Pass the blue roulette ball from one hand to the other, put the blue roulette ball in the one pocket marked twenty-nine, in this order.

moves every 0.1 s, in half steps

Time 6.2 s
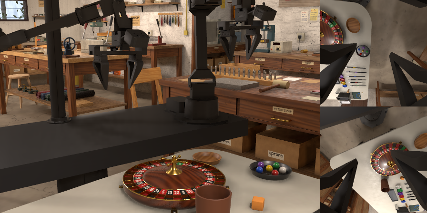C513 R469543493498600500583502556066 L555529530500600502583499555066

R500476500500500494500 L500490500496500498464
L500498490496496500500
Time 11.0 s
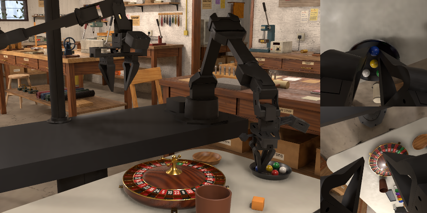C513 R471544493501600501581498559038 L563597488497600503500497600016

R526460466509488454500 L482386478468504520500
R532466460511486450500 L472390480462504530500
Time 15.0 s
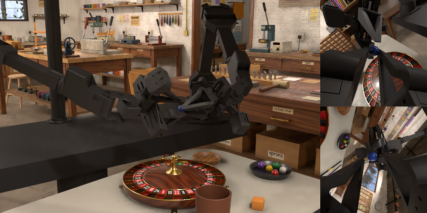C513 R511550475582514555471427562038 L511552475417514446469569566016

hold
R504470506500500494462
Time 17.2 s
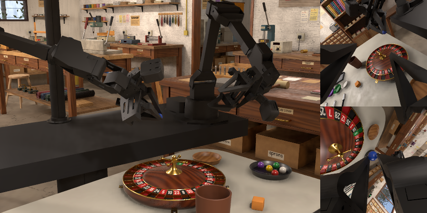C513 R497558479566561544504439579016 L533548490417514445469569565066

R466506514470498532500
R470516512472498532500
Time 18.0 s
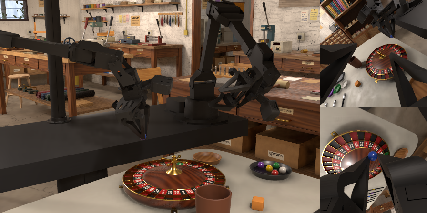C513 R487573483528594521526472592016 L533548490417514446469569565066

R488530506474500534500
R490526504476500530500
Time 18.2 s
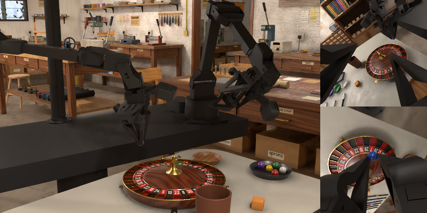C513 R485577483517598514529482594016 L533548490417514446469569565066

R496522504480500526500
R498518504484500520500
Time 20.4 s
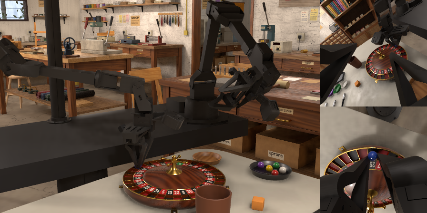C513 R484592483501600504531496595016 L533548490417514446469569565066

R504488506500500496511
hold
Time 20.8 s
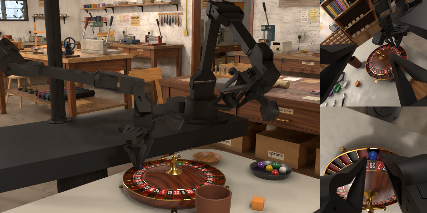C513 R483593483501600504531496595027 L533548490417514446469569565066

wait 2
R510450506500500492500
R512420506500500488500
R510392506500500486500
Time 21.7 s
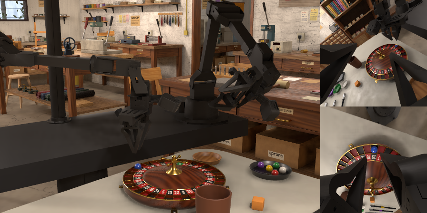C513 R481580483502600504531496595027 L533548490417514446469569565066

R474410502
hold
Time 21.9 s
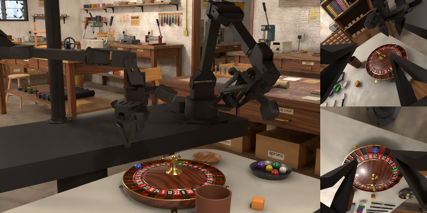C513 R479575483502600504530496595066 L533548490417514446469569565066

R494444502500500492500
R500454502
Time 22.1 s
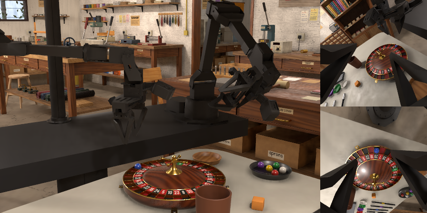C513 R478574483502600504530496595066 L533548490417514446469569565066

hold
hold
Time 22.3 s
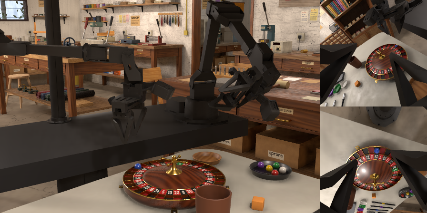C513 R478574482502600504530496595066 L533548490417514446469569565066

hold
hold
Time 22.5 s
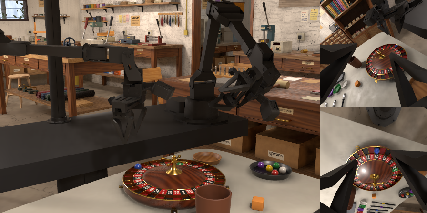C513 R478574482501600504530496595066 L533548490417514446469569565066

hold
hold
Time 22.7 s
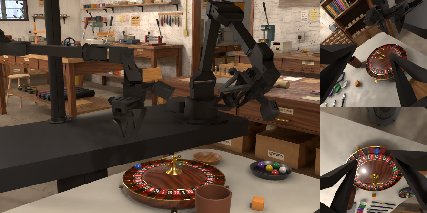C513 R478574482501600504530496595066 L533548490417514446469569565066

hold
hold
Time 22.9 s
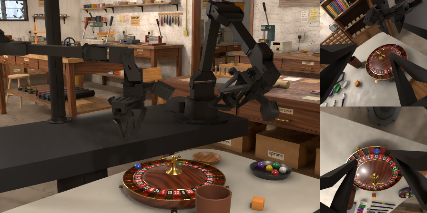C513 R478574482501600504530496595066 L533548490417514446469569565066

done
